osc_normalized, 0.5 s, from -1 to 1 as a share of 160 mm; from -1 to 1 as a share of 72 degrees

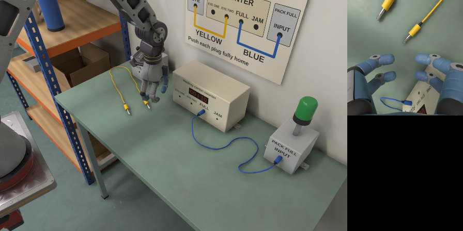R 793 36 73, 0 -1 -100, 87 50 0, 34, tips 18 -25 130, 18 25 130, -18 25 130, -18 -25 130. Camera 376 -625 693, 44 59 -68, 79 -61 -1

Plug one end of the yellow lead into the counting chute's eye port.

[-0.044, 0.441, -0.139, -0.003, -0.004, -0.479, 0.46, 0.000, 0.000, 0.000, 0.000, 0.000, 0.000, 0.000, 0.000, 0.000, 0.000, 0.000, 0.000]
